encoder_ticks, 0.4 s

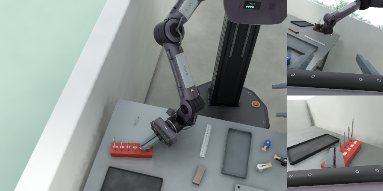R joints 79 30 -128 66 -55 -73 9, 644 -434 49, 62 -77 -15, -77 -63 0, 3. L joints 48 63 -83 100 -11 48 -119, 438 79 111, 3 -99 -11, -97 -6 25, 110. Torso joints 730. Camera 1531 -391 1437, -63 -3 -77, -6 100 1
2950,2391,589,2794,1421,1215,2149,3,2594,2767,1108,3185,1926,2591,691,110,730

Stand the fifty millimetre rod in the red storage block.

2943,2384,584,2782,1430,1218,2147,18,2595,2766,1108,3184,1925,2591,691,110,730
